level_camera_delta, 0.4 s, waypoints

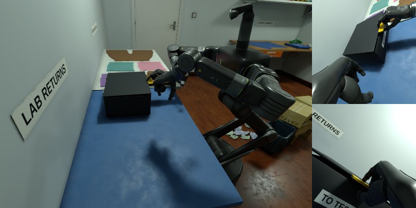R -15 435 948, -82 55 -15, -55 -83 -10, 13, tips 15 28 125, 14 69 126, 6 44 74, -10 40 66, -21 39 60. L 60 365 654, 0 100 0, 76 0 -65, 28, tips 15 -17 124, 15 -76 125, 6 -44 74, -10 -40 66, -21 -39 60. Base. Camera 577, 3 53 84, 100 -5 0

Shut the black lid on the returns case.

R499507501501500499487t500500499i501489498m500500500r500500500l501499499 L499500500500500500501t500500500i500500500m500500500r500500500l500500500 B500500500
